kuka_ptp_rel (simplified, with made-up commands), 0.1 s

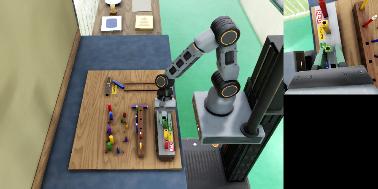R joints -8 7 136 57 48 -125, 364 162 80, 1 63 -78, 100 -1 0, 27. Torso joints 500. Base. Camera 466 934 1088, 0 -68 -73, -100 0 -1

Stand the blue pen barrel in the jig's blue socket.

; hold
